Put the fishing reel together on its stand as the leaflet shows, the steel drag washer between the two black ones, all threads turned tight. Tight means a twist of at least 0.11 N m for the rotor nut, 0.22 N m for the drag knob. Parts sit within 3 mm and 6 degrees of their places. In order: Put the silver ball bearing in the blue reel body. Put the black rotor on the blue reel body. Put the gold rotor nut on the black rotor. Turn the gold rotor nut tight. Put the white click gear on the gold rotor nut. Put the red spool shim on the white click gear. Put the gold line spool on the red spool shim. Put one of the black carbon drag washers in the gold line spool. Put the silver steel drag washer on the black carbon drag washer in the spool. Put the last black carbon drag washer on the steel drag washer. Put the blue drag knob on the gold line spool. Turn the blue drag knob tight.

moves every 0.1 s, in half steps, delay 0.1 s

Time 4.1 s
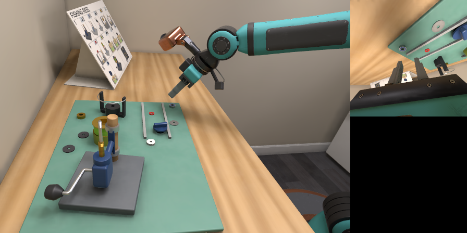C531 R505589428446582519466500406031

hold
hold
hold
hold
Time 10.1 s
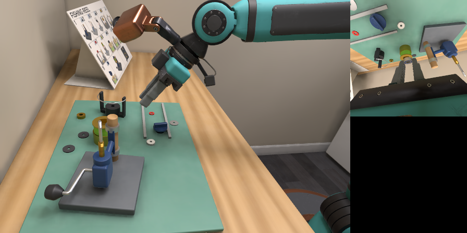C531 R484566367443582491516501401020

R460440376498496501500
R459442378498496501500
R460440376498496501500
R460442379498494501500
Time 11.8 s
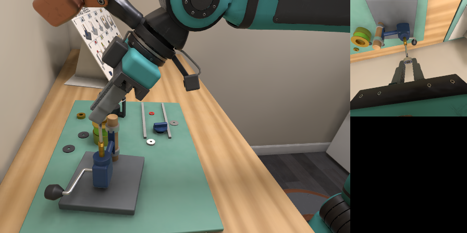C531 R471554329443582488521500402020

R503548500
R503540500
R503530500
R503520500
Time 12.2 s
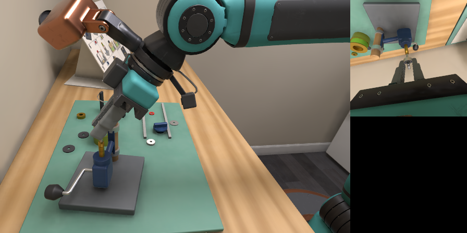C531 R471562329443582488521500402020

R503514500
R503508500
R502506499
hold
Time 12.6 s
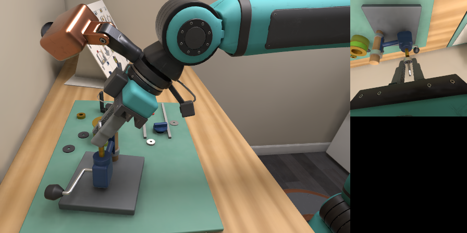C531 R471566329444582488521500402020

hold
hold
hold
R503510500
R504522499
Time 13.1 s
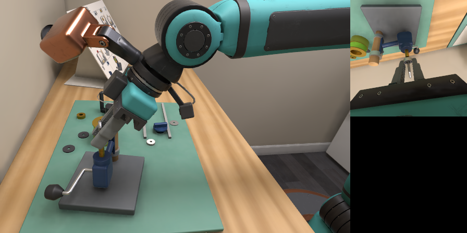C531 R471566329444582488521500402020

R503532500
R503530500
R503524500
R503518500500500500511
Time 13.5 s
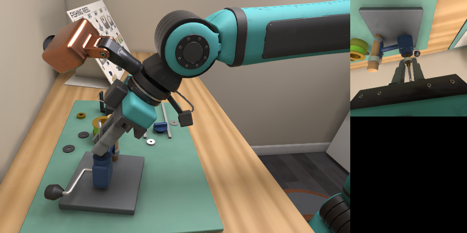C531 R471572329443582488521500402020

hold
hold
hold
hold
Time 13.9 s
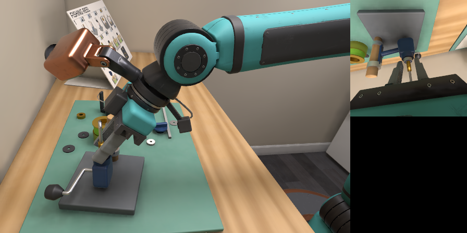C531 R471574329444582488521500402031

hold
R511484501503498500500
R518468503506492498500
R535442510512484492500
R542424519515478487507
R542420537520472483500
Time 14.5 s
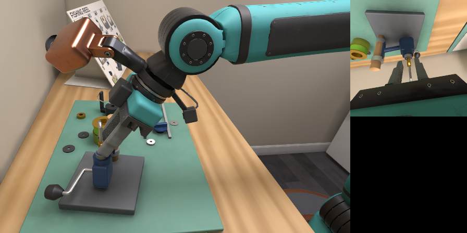C531 R474568330446583488526503404031

R533430554520466483508
R517454575520462483500
R501478594518460482510
R484500611516460481500
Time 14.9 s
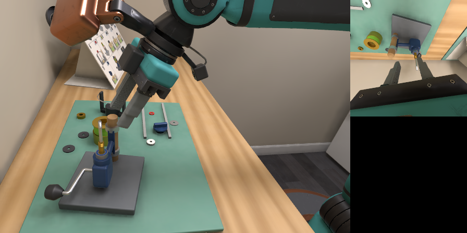C531 R479558339456589489545511411054

R473516620514460483506
R467526625510460484500
R466530626508460485510
R466528626507460486500
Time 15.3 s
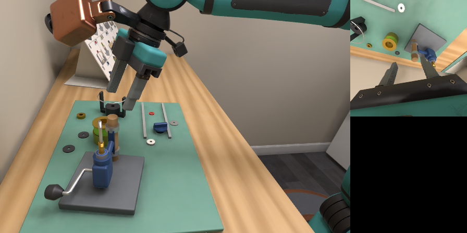C531 R474561359468594487565511425070

R466530626507458486510
R467528625504458486500
R465530625501458489510
R465530625498458488500
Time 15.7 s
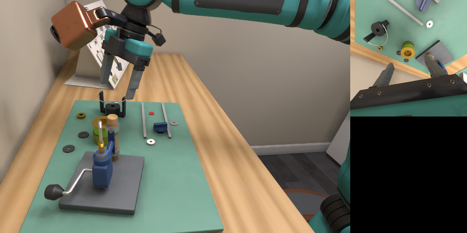C531 R468566380479596483582508443090

R466532624498456491507
R468538617496458493500
R473544604496462493500
R483548572496474495500
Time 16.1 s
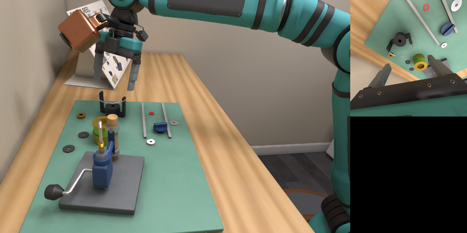C531 R462572400489597477594502465098

R491544539
R499528514
hold
hold
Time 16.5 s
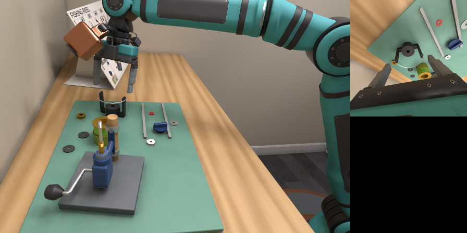C531 R460579407493597475596501474098

hold
hold
R503510500
R504522499
R504540499
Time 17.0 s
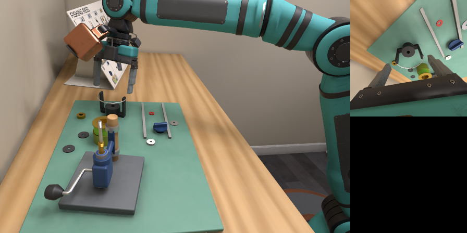C531 R460579407493597475596501473098

R504550499
R503556500500498500500
R503556500
R502548499
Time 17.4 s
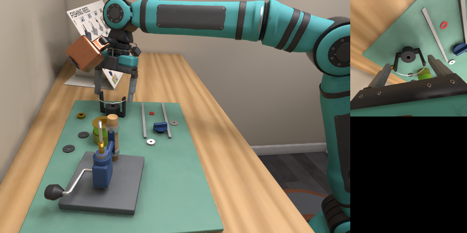C531 R460589407493597475597500474098

R503538497
R503522497
hold
R503500500
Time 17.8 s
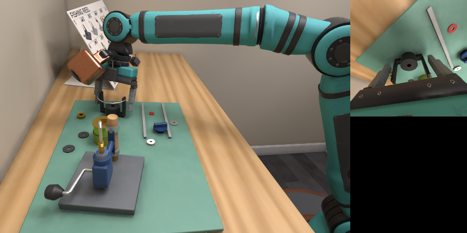C531 R461595407493597475597500474098

R503498500500500500493
hold
R503496500500500500493
hold
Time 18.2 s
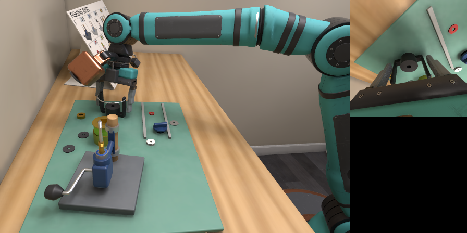C531 R461595407493597475597500474091

R503496500500500500493
hold
hold
R502496499
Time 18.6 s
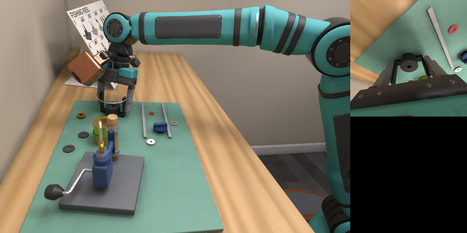C531 R461595407493597475597500474082

R502496499500500500493
R502496499500500500504
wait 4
R503482500500512497500
R502466499502522493500
R503448497504534489500
R505440493505540488500
